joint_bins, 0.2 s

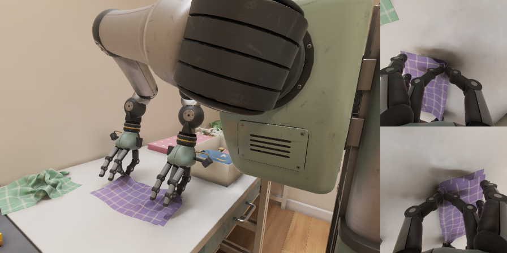R joints 104 19 -116 135 -55 -11 109, 327 -19 33, 3 21 -98, -2 98 21, 0, tips 0 -10 144, 23 78 145, 0 5 146, -23 78 145. L joints 105 -14 -128 67 -69 28 -101, 555 -18 34, -2 22 -98, 1 -98 -22, 0, tips 0 10 145, 23 -78 145, 0 -6 147, -23 -77 145. Torso joints 650. Base. Camera -16 452 352, 54 -82 -19, -83 -55 5

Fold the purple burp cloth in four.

126 135 125 131 130 124 122 0 128 128 128 128 128 128 128 128 128 128 128 128 125 123 127 121 128 130 127 0 128 128 128 128 128 128 128 128 128 128 128 128 128 128 128 128
